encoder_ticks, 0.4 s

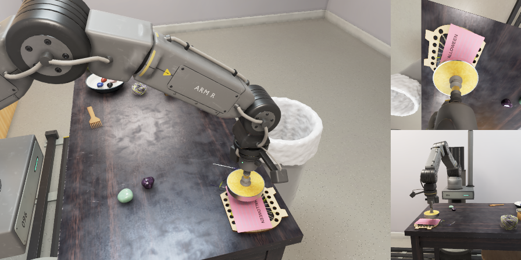R joints 14 54 12 72 -12 55 -118, 650 -72 63, 0 0 -100, -89 -46 0, 0. Torso joints 416. Base. Camera 433 -506 596, 18 76 -63, 97 -23 -1
2205,2665,2180,2862,1917,2679,709,0,416,0,0,2048

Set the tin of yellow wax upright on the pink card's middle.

2220,2711,2166,2841,1914,2649,716,0,416,0,0,2048
